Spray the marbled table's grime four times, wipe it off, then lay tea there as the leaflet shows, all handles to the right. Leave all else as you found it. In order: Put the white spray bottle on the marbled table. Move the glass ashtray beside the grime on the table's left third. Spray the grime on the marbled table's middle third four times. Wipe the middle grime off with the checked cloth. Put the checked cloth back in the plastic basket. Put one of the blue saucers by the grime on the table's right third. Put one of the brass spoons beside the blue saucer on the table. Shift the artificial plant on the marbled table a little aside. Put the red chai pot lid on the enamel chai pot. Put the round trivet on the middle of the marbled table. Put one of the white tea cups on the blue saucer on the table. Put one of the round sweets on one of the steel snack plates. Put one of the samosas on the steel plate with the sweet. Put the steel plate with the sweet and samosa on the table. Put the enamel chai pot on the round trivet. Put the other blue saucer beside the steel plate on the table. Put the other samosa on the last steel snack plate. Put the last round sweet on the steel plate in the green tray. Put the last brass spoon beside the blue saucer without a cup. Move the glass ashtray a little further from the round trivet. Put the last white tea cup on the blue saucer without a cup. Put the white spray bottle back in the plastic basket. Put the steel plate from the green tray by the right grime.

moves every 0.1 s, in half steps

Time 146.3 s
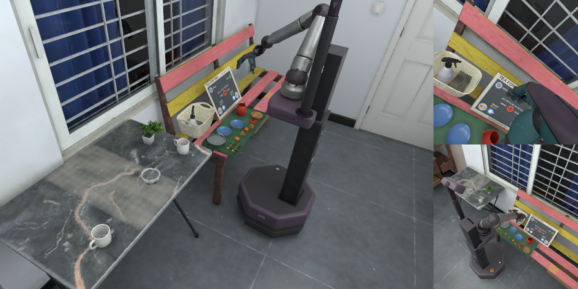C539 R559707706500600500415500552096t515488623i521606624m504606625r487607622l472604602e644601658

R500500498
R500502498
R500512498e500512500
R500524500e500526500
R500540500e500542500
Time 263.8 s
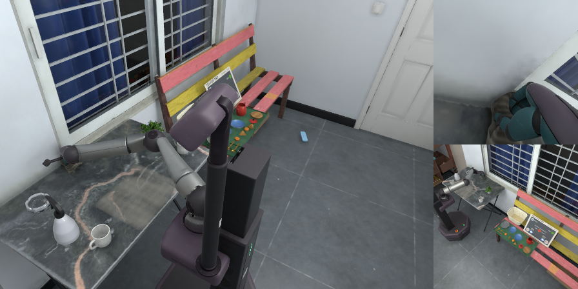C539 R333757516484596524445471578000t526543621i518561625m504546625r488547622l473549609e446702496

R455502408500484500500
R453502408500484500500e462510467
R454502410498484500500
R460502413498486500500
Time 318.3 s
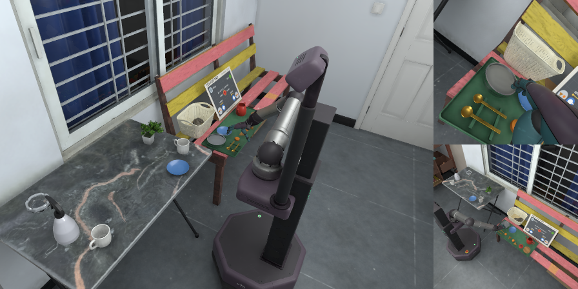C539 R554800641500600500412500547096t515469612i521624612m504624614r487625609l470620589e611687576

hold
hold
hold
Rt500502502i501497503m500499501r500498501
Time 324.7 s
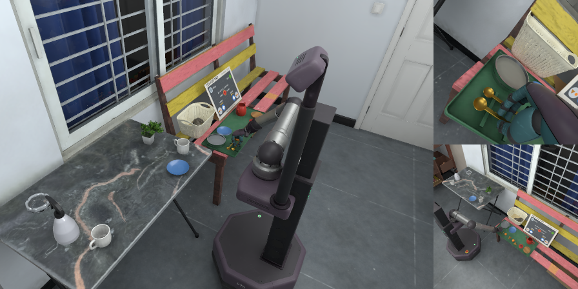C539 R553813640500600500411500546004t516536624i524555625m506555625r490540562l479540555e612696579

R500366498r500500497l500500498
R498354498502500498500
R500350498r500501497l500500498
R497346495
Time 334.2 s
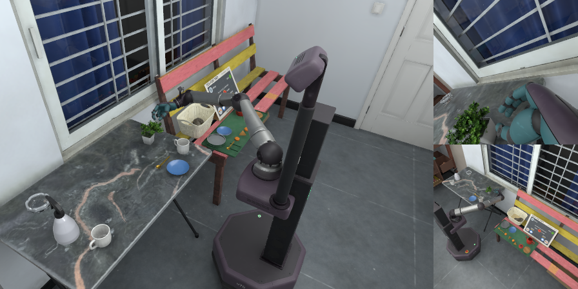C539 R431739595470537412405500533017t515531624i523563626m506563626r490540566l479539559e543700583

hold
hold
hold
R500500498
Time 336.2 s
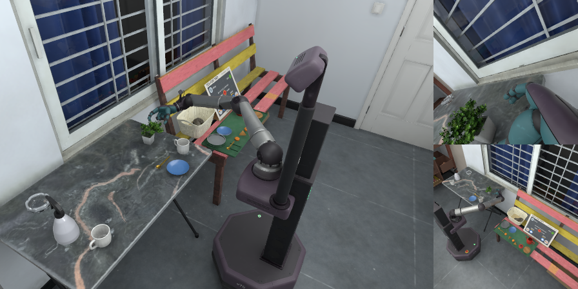C539 R430742594469535412406500533082t515498624i524596625m507595626r490540566l479539559e543702584

R499502487
R493510468
R484520441498500500500
R476530415
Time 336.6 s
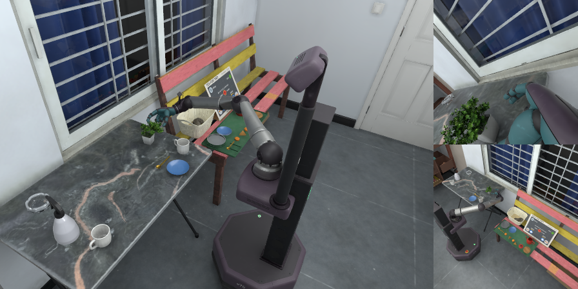C539 R429743591469534411406500533083t515498624i524596625m507595626r490540566l479539559e544702584

R471532406
R473532408
R478526424
R482520441
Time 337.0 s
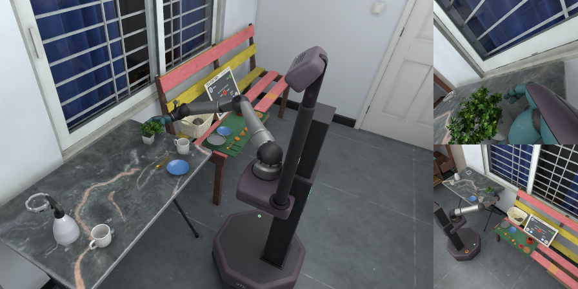C539 R424749576469534411406500533083t515498624i524596625m507595626r490540566l479539559e543701584

R489512459
hold
R498502489
hold
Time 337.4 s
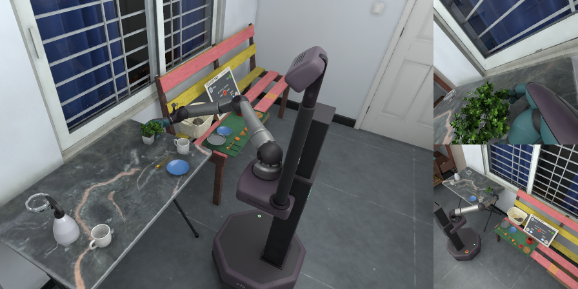C539 R423750572469534411406500533083t515498624i524596625m507595626r490540566l479539559e543701584

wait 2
Rt500513500i500487500m500489499
hold
Rt500512500i500487500m500488500
Rt500511500i500488500m500488500
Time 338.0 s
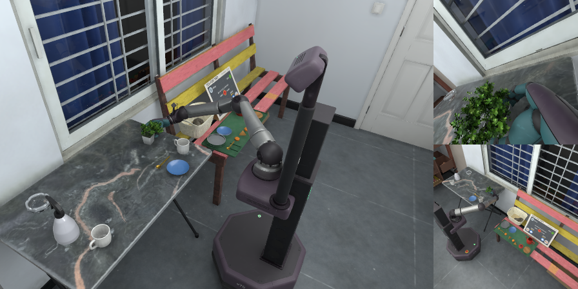C539 R423750572469534411406500533059t515510624i524583625m507585625r490540566l479539559e543701584

Rt500511500i500488500m500488500
Rt500510500i500488500m500488500
Rt500497500i500501500m500491500
Rt500507499i499497499m500498499r500500499l500500499
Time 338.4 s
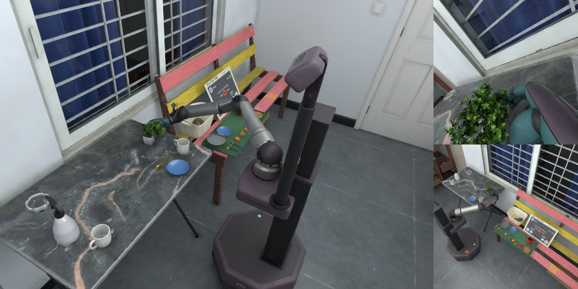C539 R423750572469534411406500533046t515514625i524575626m507575626r490540566l479539559e543701584

Rt501517497i499495498m499497497r500500497l501500498
Rt501526495i499490498m499494497l501500497
R500492498t501522496r500500497
R500478498t502522496i499487498m500489497r500500497l501501497
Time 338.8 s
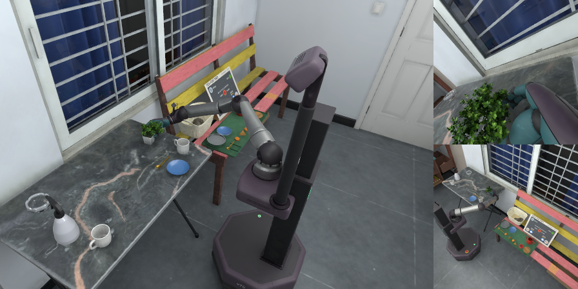C539 R423750572469534411406500533045t515516624i524576625m506575625r490540563l479539557e543701583

R492466508500506500500r500500497
R478458528500518500500r500500497l500500498
R460460551500530500500r500500497l500500498
R447468566500542500500
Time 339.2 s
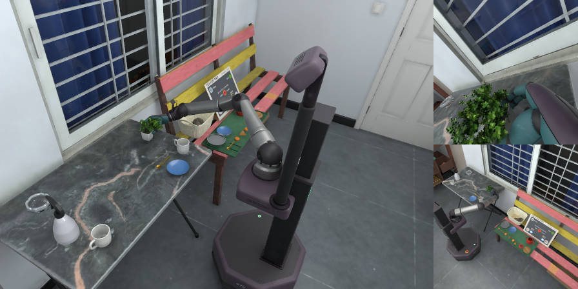C539 R421746574465534413407500538045t515515624i524575625m506575625r490540560l479539554e543698583

R438478577500548500500m500490498r500501498l500501498
R433484580500552500500
R431486581500552500500
R431486581500552500500r499501499l500501499
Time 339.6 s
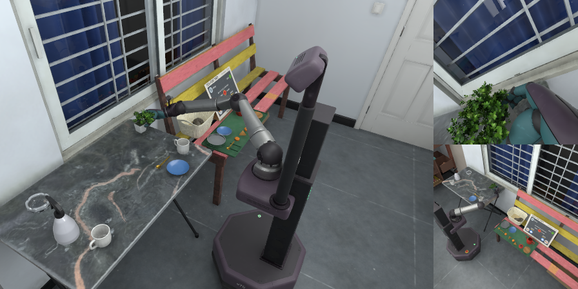C539 R409742588442534426422501562045t515515624i524575625m507575625r490541558l479540552e540698581

R437486574500548500500
R446488562502542500500
R462492545502532500500r500501499l500501499
R478496526
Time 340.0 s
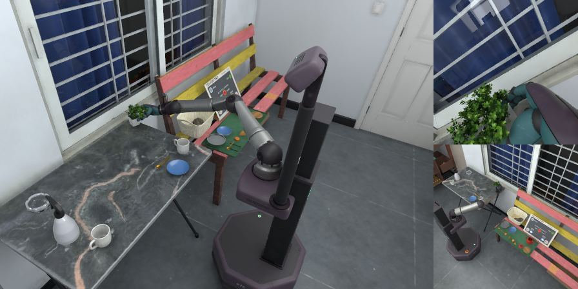C539 R400740599428534440436501577045t515515624i524575625m507575625r490541557l478541552e534699579

hold
hold
hold
hold
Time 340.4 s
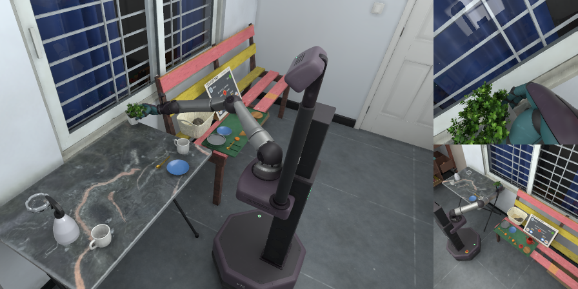C539 R398740601424535445441500581045t515515624i524575625m507575625r490542556l478542551e533699579

hold
R502514500
R500532500498502502500
R500542500
R502544500
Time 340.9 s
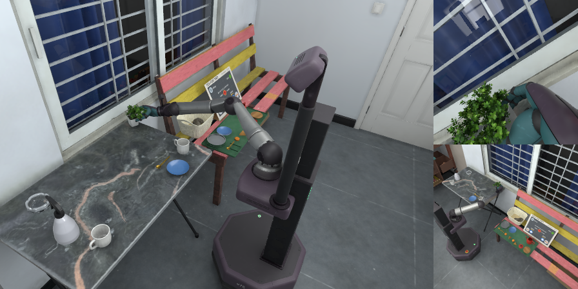C539 R397744601424534445442501581045t515515624i524575625m507575625r490542556l478542551e533702579

R502536500
R502530500
R502520498
hold
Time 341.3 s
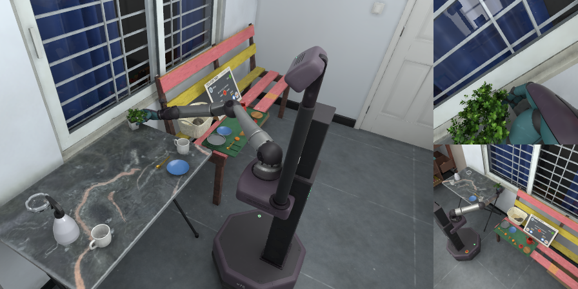C539 R398750602423533445442501581045t515515624i524575625m507575625r490542556l478542551e533707580

hold
hold
Rt503522496m499489497r500501499
hold
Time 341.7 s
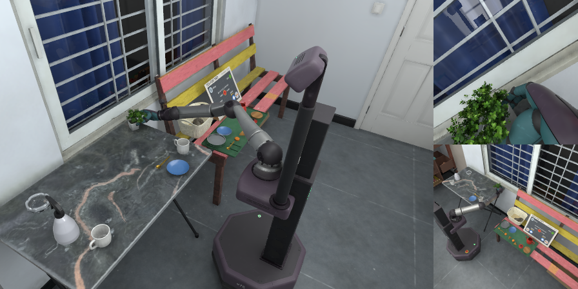C539 R398750602423533445442501581045t515515624i524575625m506575625r490542556l478542551e534708580

Rt503517498i499491499m499492498r500501500
Rt500506500i500497500m500497500r500500501
Rt499499500i500501500m501501500
Rt499497500i500503500m501504500r500499500
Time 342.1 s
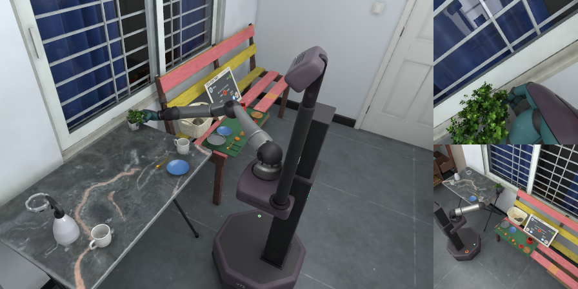C539 R398750602423533445442501581047t515514625i524576625m506575626r490543556l478542551e534708580

Rt500496500i500505500m500506500
Rt500484499i500517499m500519499r500498504l500498504
Rt500484500i500518500m500518500r500499504l500499503
Rt500489500i500513500l501498506
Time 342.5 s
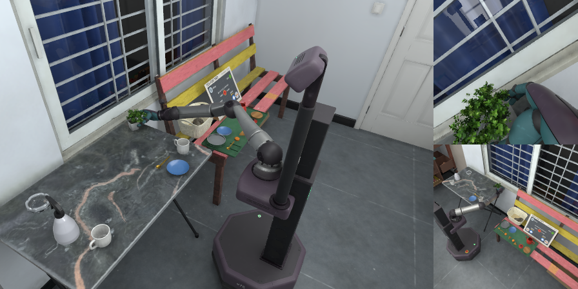C539 R398750602423533445442501581075t515501624i524591625m507591625r490541559l478541553e534708580

Rr500500506l500500503
Rl500500503
R504498501m499500500l500500502
R522490513r500500502
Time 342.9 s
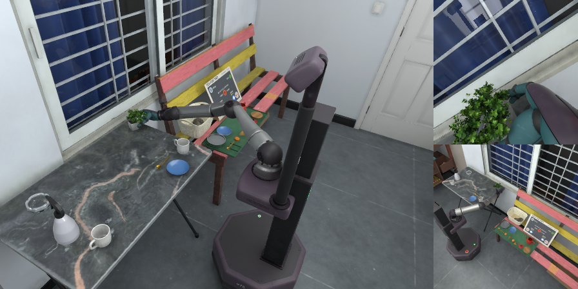C539 R398750602423533445442501581083t515497625i524596625m507596626r490541565l478540557e534708580

R543480530
R571466550l501500501
R593458563502500498500
R611460565505498495500
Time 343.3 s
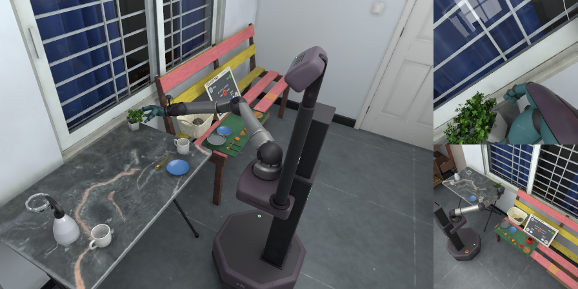C539 R408745609423534446442500582083t515498625i524596625m506596626r490540566l479540559e541703583

R624466560511498488500l500499501
R633478549514498481500
R638486542520498476500
R639490537521496472500
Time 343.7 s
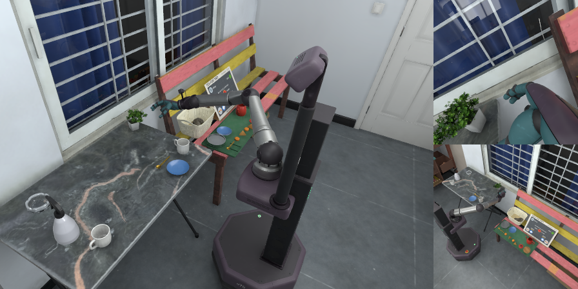C539 R426742617427543448442500581083t515498625i524596625m506596626r490540566l479539560e555691585

R640492535522496472500
R640494533523496470500
R642494533523496470500
R642494533523496470500
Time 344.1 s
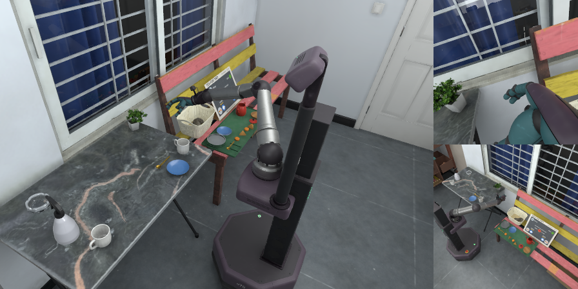C539 R451742623437562454440499580083t515498625i524596625m506596626r490540566l479539560e567678581

R640494533523496470500
R640494533523496470500
R638494532523496470500
R640494533523496470500
